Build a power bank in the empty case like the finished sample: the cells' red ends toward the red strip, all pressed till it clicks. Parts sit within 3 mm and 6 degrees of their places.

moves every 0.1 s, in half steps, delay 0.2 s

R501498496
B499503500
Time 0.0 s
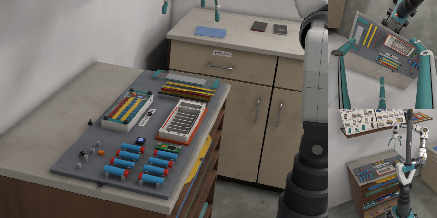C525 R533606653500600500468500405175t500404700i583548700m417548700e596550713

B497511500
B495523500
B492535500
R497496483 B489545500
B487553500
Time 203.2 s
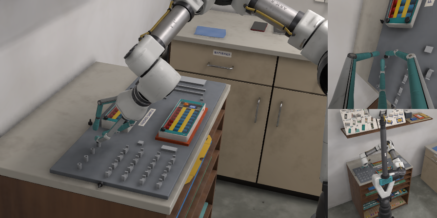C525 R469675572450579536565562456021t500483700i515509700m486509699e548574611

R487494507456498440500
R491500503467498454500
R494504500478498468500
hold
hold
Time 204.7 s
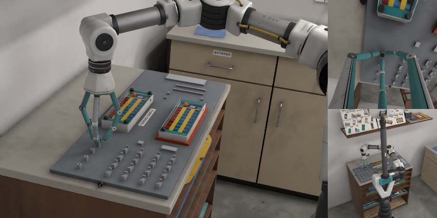C525 R468680572500600500583500444021t500483700i515509700m486509699e545594616

hold
Rt500503500i497498500m502499500
Rt500505500i496497500m504497500
Rt500505500i496497500
Rt500505500i495497500m504498500
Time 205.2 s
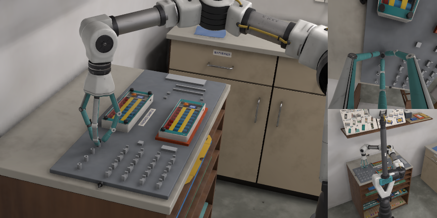C525 R468680572500600500583500444018t500485700i513508700m487508699e545594616

Rt500505500i495498500m504498500
Rt500501499i498499499m501499499
Rt500506497i492495496m507496497
Rt500511495i485491493m514492494
R503494497t500514495i482489492m518490493
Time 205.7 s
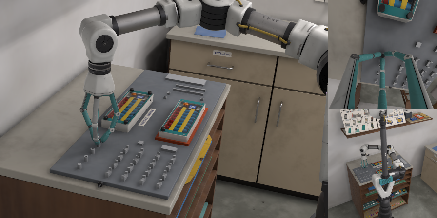C525 R468680572500600500583500444010t500490700i510506700m489506699e545594616

R503478497t500511497i485491494m515492494
R507458499t500508498i487493495m512493496
R528446503m511493495
R558446511t500508497m512493495
R597464520
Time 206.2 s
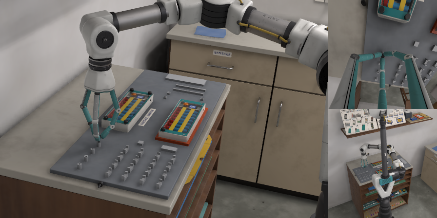C525 R469676572500600500583500444008t500491699i510505699m490506699e546593616

R627480528
R647492531e585476596
R654496532t500510496i485492494m514493494e590480594
R655496531t500511496i483491493m516492493e595486584
R654498532t500512495i482490492m517491492e598490578
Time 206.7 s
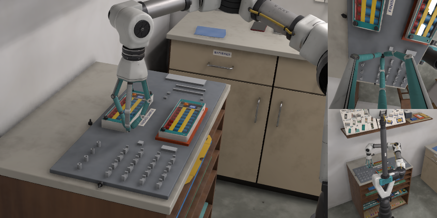C525 R492670577499600500583501444008t500491699i510505699m490505699e559585632

R644500531t500512496i481490492e595496570
R625502526e587506561
R592510517t500511496e562510541
R555518508e534514523
R524518502t500507498i486494495m512494496
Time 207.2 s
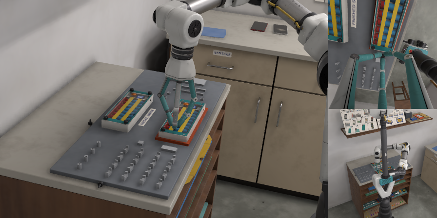C525 R523671584498600500583501444008t500492699i510505699m491506699e580582649

R507508499
R503500497
Ri487493495m513494495
hold
hold
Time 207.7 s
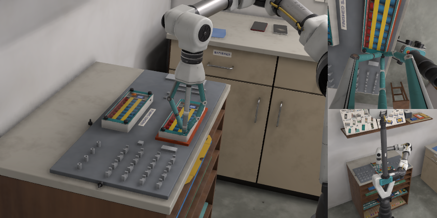C525 R528673585500600500583500444008t500491699i509506699m490506699e584584652

R500502497
R500506497501500499500
R500510497
R500510497
R501512499
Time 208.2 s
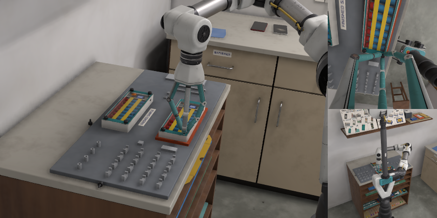C525 R528674585500600500583500444008t500491699i510505699m490506699e584584651

R501512499t500508497i485493494m514493494
R501514499t500509497i483492494m516492494
R501516499t500511496i482491492m517492493
Ri481491492m518491493
hold
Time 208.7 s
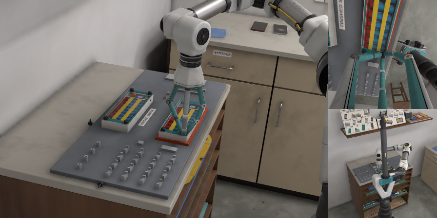C525 R528676585500600501583500444008t500492699i510505699m491506699e583585651

hold
R500498497
hold
hold
hold
R501498499
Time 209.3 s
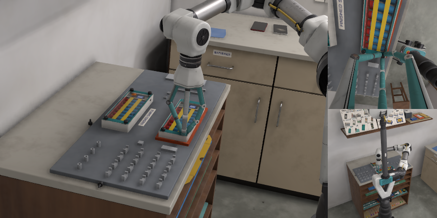C525 R528676585500600501583500444007t500492698i509505699m491506699e583585651

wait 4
Rt500505499i490496497m510496497
Rt500499500i500500501m500500501
Ri501500500m499500500
Rt500499499i501500499m499501499
Rt500498500i501501499m499501499
R501498496t500497500i502501500m498501500
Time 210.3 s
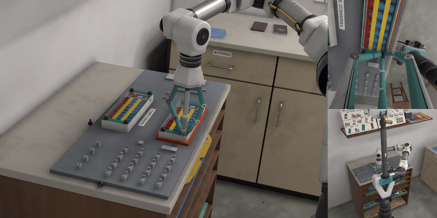C525 R528676585500600501583500444011t500490699i511506699m488507699e583585651

R501498496i502501500
Rt500498500
R503494497t500498500
R504486499t500498501
R506482497t500498501
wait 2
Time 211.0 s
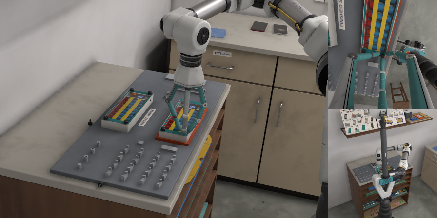C525 R528675585500600501583500444018t500485699i513508699m487508699e583585651

hold
R500490497497500500500
R500486497
R499486499
hold
hold
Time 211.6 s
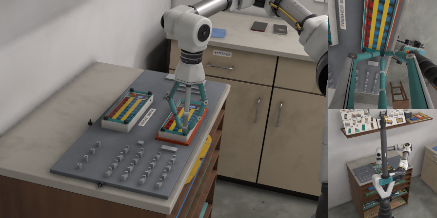C525 R528673585500600499583499444018t500485700i513508699m487508699e584584652

hold
R503498497t500503500i498499500m502499500
Rt500505500i496498500m504498500
Rt500505500m504498500
Rt500505500i497498500m504498500
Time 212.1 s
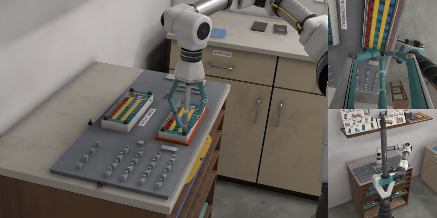C525 R528672585500600499583499444015t500486700i512507699m488507699e585584652

Rt500505500i497498500m504498500
Rt500505500i497498500m504497500
Rt500505500i496498500m504497500
Ri496498500m504497500
Ri496498500
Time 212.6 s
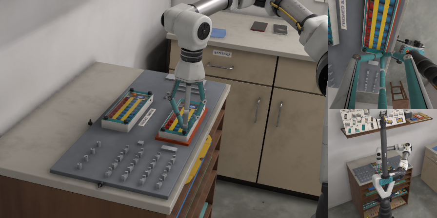C525 R528672585500600499583499444001t500495700i507504699m494504700e585584652

R501504496t500504499i497498499m504497499
R503510497501500501500t500507497i494496497m507496497
R504514496
R503512497m507495497
R503512497t500509497i491494496m510493496
hold
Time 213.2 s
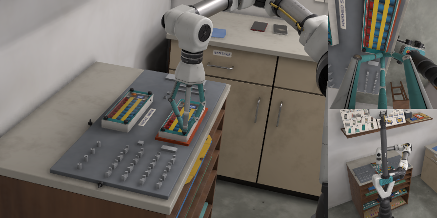C525 R528673585499600500583500444000t500496700i505504699m495504700e584585652

hold
R503520500
R503526500
R503526500
hold
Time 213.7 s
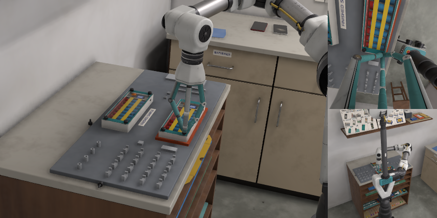C525 R528674584499600500583501444000t500496699i505504699m495504700e584585652

R501508499
R501500499
R501498499
hold
hold
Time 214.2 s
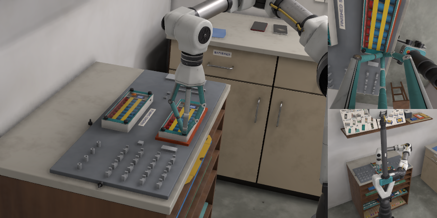C525 R528675585500600500583500444000t500496700i505504699m495504700e584586652

R496488499
R486478503501498499500t500504498i496497498m505496497
R456478512500494500500t500494500i504502500m496501499
R425486523500490500500t500488500i509505501m490504500e475502485
R393496533500486500500t500488500i509505500m491505500e461508480
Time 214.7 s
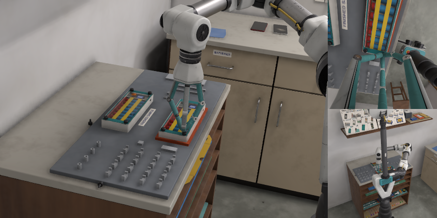C525 R527673585500600500583500445000t500495700i506504699m495504700e584585652

R372498540501484501500t500493500i506503500e447508468
R363498543501482501500
R361496546501482501500
R361498546501482501500
R361498546500484503500
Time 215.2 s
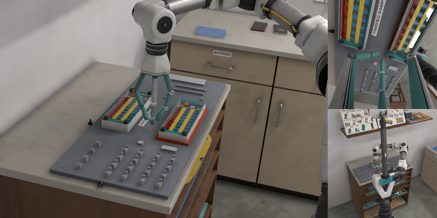C525 R502672594501600500589499455022t500483700i515509699m485509699e574586646

R361498546500484503500
R363498546500482503500
R373504542503484503500
R390510533503486503500
R425522523503490503500
